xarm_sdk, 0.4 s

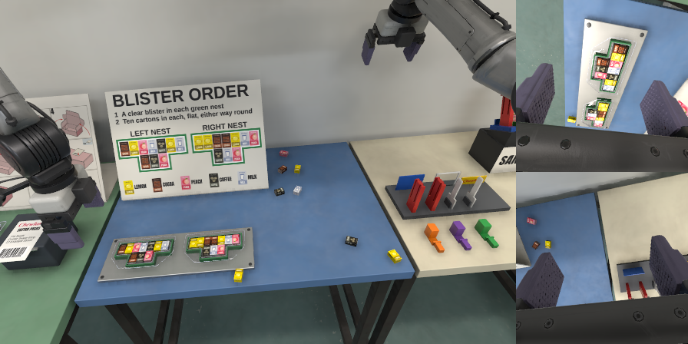R 269 -135 324, 37 0 -93, 0 -100 0, 94. L -51 550 163, 0 0 -100, 100 0 0, 94. Base. Camera -456 207 576, 78 0 -63, -6 -100 -6
right.set_servo_cartesian([269.0, -135.0, 323.5, 179.9, -22.0, 0.1])
right.set_gripper_position(850)
left.set_servo_cartesian([-51.1, 550.4, 163.0, 179.9, 0.1, 89.8])
left.set_gripper_position(848)
base.move(0.0, 0.0, 0.0)

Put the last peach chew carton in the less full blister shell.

finish()
